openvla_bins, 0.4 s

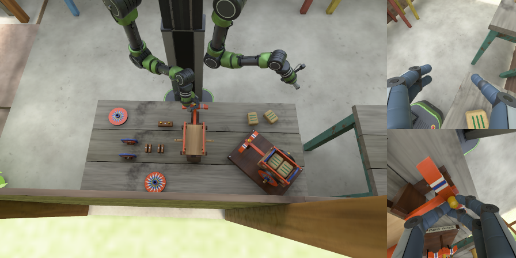R 11 -134 1279, 37 24 90, 40 -91 8, 0, tips 0 -9 142, 12 15 147, -12 -3 142. L 557 -278 1234, 57 -5 82, 39 90 -21, 73, tips 0 46 145, 12 -45 146, -12 -44 146. Base. Camera 1302, -2 -35 -94

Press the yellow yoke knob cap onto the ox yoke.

127 125 121 128 128 128 11 128 117 132 128 140 132 128 134 130 128 128 128 128 128 128 149 128 128 128 128 128 128 128 128 128 128 128 128
